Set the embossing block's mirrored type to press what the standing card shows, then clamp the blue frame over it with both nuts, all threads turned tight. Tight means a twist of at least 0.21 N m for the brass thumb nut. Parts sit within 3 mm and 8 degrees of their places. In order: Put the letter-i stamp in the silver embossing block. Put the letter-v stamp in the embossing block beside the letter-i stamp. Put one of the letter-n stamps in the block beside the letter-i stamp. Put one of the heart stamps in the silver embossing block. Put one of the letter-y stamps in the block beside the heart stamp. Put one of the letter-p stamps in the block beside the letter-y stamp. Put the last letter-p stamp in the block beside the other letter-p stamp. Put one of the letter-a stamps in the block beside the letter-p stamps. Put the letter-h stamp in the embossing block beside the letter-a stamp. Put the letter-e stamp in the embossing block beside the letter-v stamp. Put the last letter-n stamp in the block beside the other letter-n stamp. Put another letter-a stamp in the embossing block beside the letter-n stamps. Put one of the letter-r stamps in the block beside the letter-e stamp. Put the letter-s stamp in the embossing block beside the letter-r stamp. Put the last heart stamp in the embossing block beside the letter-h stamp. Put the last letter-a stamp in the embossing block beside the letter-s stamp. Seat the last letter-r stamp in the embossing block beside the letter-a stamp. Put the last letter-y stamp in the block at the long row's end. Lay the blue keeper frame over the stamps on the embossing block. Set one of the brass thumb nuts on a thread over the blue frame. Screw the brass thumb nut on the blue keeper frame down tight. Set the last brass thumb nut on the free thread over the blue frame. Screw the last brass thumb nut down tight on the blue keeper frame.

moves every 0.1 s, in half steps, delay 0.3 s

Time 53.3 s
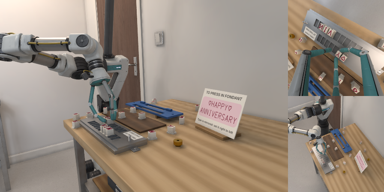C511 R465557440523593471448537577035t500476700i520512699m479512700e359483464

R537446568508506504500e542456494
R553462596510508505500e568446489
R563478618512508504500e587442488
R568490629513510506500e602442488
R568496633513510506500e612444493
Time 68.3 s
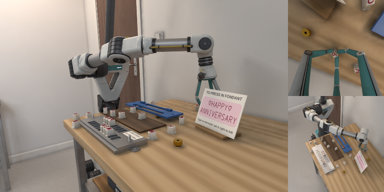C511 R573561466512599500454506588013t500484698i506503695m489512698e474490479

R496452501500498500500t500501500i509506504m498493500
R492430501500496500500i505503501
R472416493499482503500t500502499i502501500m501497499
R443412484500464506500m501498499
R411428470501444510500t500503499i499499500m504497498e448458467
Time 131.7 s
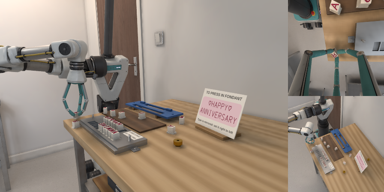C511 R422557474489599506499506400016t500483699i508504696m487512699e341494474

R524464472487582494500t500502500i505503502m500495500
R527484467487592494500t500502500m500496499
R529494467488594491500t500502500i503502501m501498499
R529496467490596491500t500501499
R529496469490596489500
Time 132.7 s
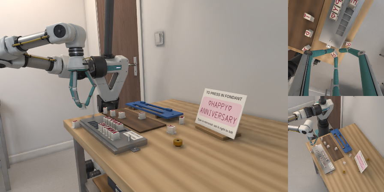C511 R433546460503600497406502467025t500481700i516510699m483510700e344489473

R527498467500596483500t500502500m502497500e498500501
R529496467502596480500t500501500i502501501m501497500e501496502
R529496467503596480500e503494501
R529498467505596479500
R529498467507594478500i501501500
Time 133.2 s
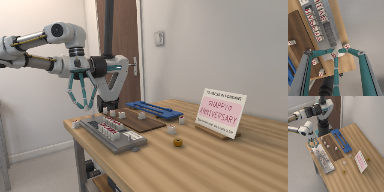C511 R439547452510599492406512533023t500482699i514508698m484510700e345489472

R529498467507594478500t500501500m501498499
R529498467509594478500
R529498469510594475500e504498499
R529498469512592475500
R527498467514592474500
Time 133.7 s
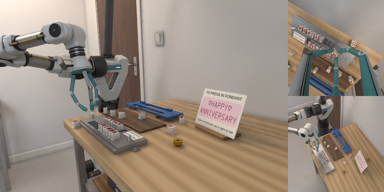C511 R447546443519597486462520590026t500481700i517510699m483510700e347488471

R525506470514586474500
R522520473513576476500
R519532481510556481500
R511542490507534489500
R505540496e496512499
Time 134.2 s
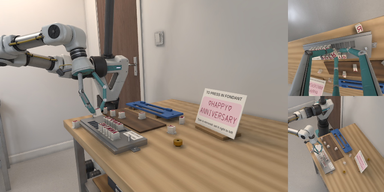C511 R453547436526595481526512596026t500481700i517510699m483510700e348487470

R501526502e496506501
R501510502499502498500
R501502504
hold
hold
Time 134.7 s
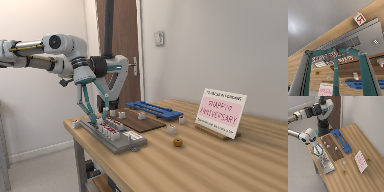C511 R454555433528594480546506589026t500481700i517510699m483510700e348489469

hold
R501500502499498503500
R503504501498496505500
R503506501498496505500
R501506504
R497504503
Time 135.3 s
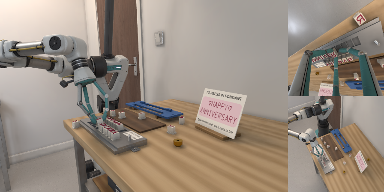C511 R455556433528594479545506589026t500481700i517510699m483510700e348489469

R492502503501500502500
R496500501503500509500
R504498499509500520500
R515500495513500531500
R521500495517500536500m502499500
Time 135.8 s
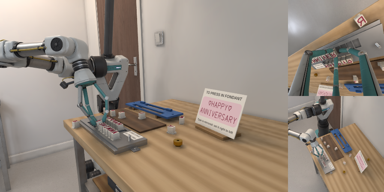C511 R454558433525595480544508590026t500481700i517510699m483510700e349489469

R516500497512500528500
hold
hold
R499498503
hold
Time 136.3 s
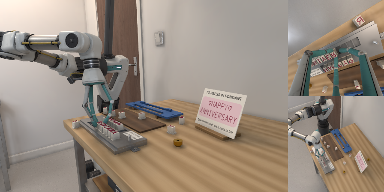C511 R455558432505599489542508590025t500481700i517510699m484510700e364481462

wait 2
Rt500501500m501499500
Rt500501500m501500500
Rt500499500i501501500m499501500
Rt500498500i502501500m498501500
Rt500497500i503501500m497501500
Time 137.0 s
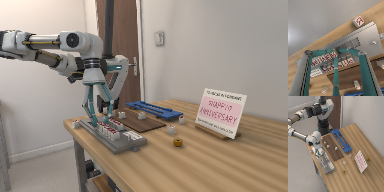C511 R455558432505599489542508590026t500481700i517510699m483511700e365481461

Rt500495500i503502500m497501500
Ri502501500
Rt500499499
R501488504
R503470503
R519452506500496500500
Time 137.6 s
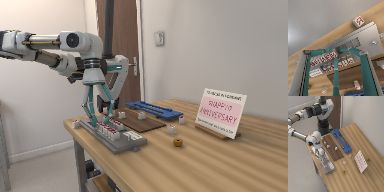C511 R455558432505599489542508590035t500475700i520512699m480512700e365481461

R542442511503492501500e537466496
R574448517503484503500
R605462520504478505500
R627480523504472505500
R638492526504470505500
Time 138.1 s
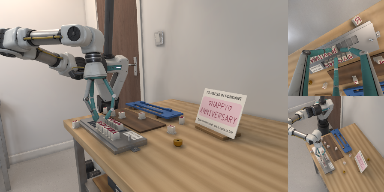C511 R458552433505599489540508591035t500476699i520512699m480513700e368478461

R641496527503470503500
R642496529503470503500e638492490
R642498529505470502500
R642498529505470502500
R641498527504470501500
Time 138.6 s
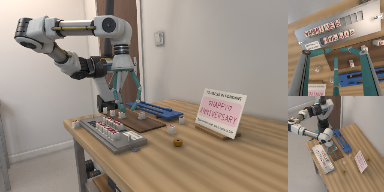C511 R485547438502600493521506598035t500476699i520512699m480513700e395471456

R638498526503470501500
R626502526503472501500
R610508525503476501500
R583518518502482499500
R553528511502488499500
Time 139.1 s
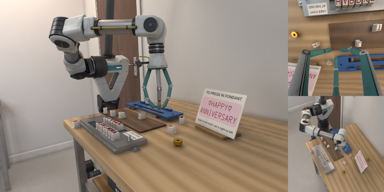C511 R519547444500600498495502600035t500476699i520512699m480513700e433473459

R525528506
R510520503
hold
R501502504
hold
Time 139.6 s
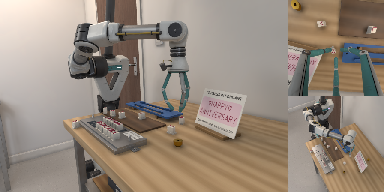C511 R534553447500600500484500599035t500476699i520512699m480513700e445479462

hold
hold
R500508500
R502520499
R500530500
R500530500
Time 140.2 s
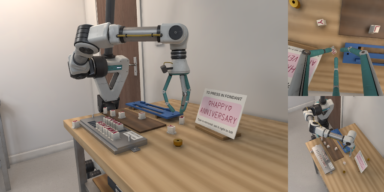C511 R534553447500600500484500599035t500476699i520512699m480513700e445479462

R499524503
R501520502
hold
hold
hold
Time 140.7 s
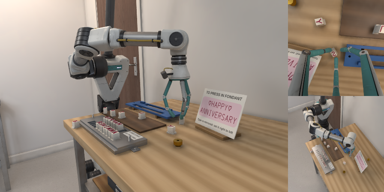C511 R534560447500600500484500599035t500476699i520512699m480513700e445482461

hold
Rt500504500i496498500m504497499
hold
hold
Rt500506498i492495497m509494497
Rt500513496i483490494m518489493
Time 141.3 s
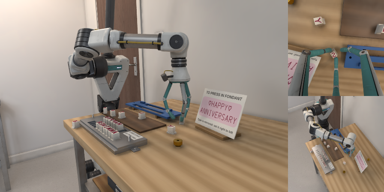C511 R534561446500600500484500599030t500479699i518511699m482511700e446482461

Rt500517494i480488492m522486491
R499490503t500515495i489494495m515486493
R499476503t500508498i499500500m507488497
R494456502499502498500t500503500i505503502m500491499e498478505
R486436503499504498500t500502500i506504502m499492499
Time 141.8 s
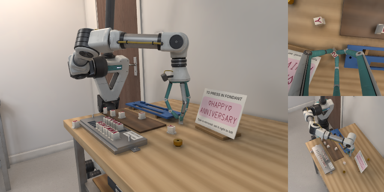C511 R534561446500600500484500599014t500482698i506503695m489511698e446482461

R460428499499508496500t500502500i506503502m499494500
R427432496498516494500
R393450491497522492500m503496499
R371472490497528491500
R361488490497528491500
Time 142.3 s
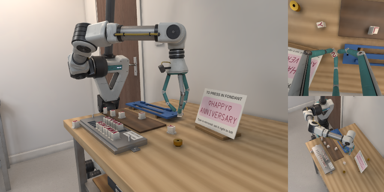C511 R530550446502600499487501599022t500480699i512507698m483508699e437474460

R357496491497530491500
R357498491499530490500e340506497
R357498491499530490500t500502499m503497498e339512508
R357498491500530489500i501501500e341520518
R357498491500530489500t500503499m503497499
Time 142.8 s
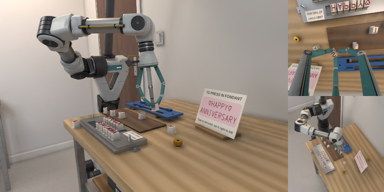C511 R501545443509599495509504600022t500480699i513507698m484508700e401471456

R359500492500530489500t500506498i496498499m507495498
R363502491500528489500t500511497i490494497m512492496
R378514492500526489500t500512497i489494496m514490495
R398526493501520491500m511488495
R429540497501514496500t500506499i501500501m506488497
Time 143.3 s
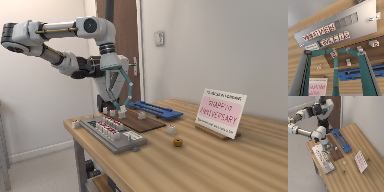C511 R469545440518598492532502595020t500481698i511506697m485509699e365478462

R461544499t500504499i504503502m504490498
R487538500500504500500t500503499i505504502m502492498
R499524503t500502499i505503501m502495499
Rt500502500i504502501m501496499
Rt500502500i503501501m501497500
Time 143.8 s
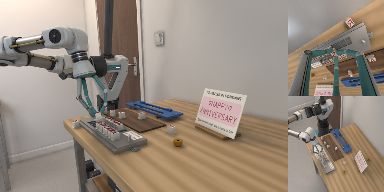C511 R452552438522597490543500590016t500482699i507504697m486509699e350488468

R501498502t500505499i499499500m504496499
Rt500504499i499499500
Rt500503499i500500501m503496498
Rt500502500i502501501m502497499
Rm501497499
